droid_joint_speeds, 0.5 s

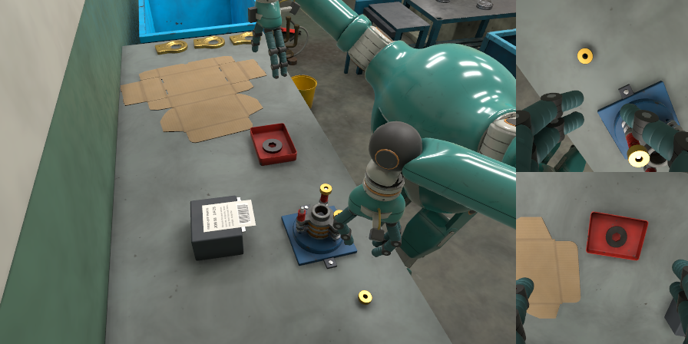R joints 150 87 -85 107 126 -109 -33, 400 -258 272, 0 0 -100, 0 100 0, 126, tips 0 -75 146, 12 74 147, -12 74 147. L joints 128 86 -80 116 -68 94 18, 438 246 139, 1 0 -100, 75 -66 0, 34, tips 0 26 145, 12 -25 146, -12 -25 147. Torso joints 385. Base. Camera 778 530 715, -29 -66 -70, -91 42 -1

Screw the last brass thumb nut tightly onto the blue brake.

[0.00, 0.00, 0.00, 0.00, 0.00, 0.00, 0.00, 0.00, 0.000, 0.000, 0.000, 0.000, 0.000, 0.000, 0.000, 0.000, 0.000, -0.26, 0.17, -0.25, 0.09, -0.28, -0.36, 0.09, 0.73, 0.000, 0.000, 0.000, 0.000, 0.000, 0.000, 0.000, 0.000, 0.000, 0.000, 0.000, 0.000, 0.000]
